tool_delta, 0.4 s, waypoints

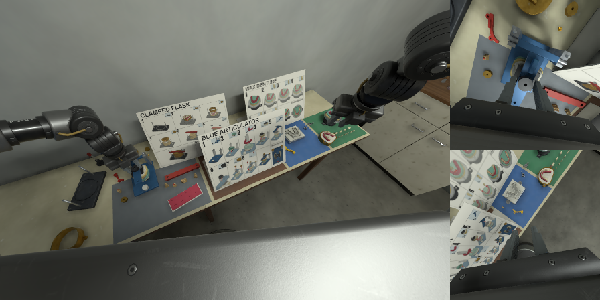R 395 384 381, 11 94 33, 95 0 -32, 26. L -414 609 317, 0 100 0, 80 0 59, 36. Base. Camera 726, 0 83 56, 100 0 0

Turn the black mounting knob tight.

R500500500 L500500499500500418500 B500500500
